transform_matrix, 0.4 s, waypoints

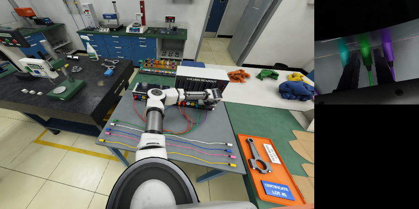R 757 -399 59, 40 -10 -91, -27 -96 -1, 24. Base. Camera 249 -6 677, 67 -5 -74, -8 -100 0
matrix: 0.877 -0.266 0.401 0.757 -0.245 -0.964 -0.103 -0.399 0.414 -0.008 -0.910 0.059; gripper: 0.024
base: 0.000 0.000 0.000

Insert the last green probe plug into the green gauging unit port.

matrix: 0.897 -0.163 0.410 0.731 -0.152 -0.987 -0.060 -0.378 0.414 -0.008 -0.910 0.097
